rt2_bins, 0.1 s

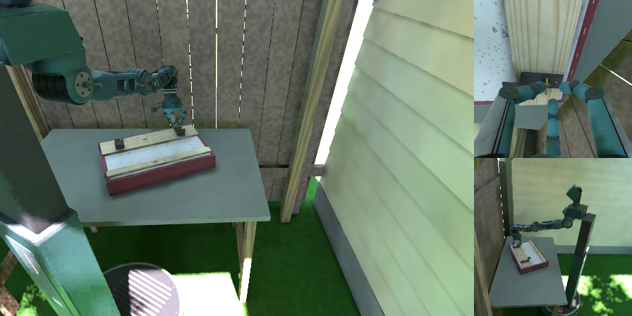R 633 123 134, 21 5 -98, 82 53 21, 27, tips 0 -22 153, 18 11 152, -20 11 152. Base. Camera -319 -678 819, 73 35 -59, 46 -89 5

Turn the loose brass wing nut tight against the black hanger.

0 127 128 122 125 127 138 208 128 128 128 128 128 128 128 128 128 128 128 128
